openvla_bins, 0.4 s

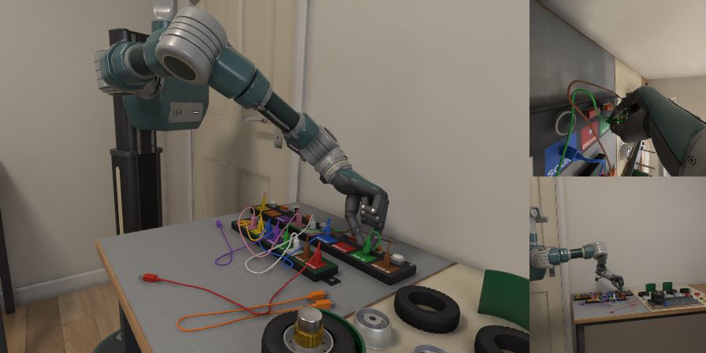R 191 121 628, -14 90 -41, 97 6 -22, 0, tips 14 39 124, 21 57 126, 7 45 63, -10 43 56, -22 42 51. Base. Camera 293, 3 -98 -21

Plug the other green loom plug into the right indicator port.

127 127 127 186 133 113 0 128 128 128 128 128 128 128 128 128 127 129 127 128 128 128 128 128 128
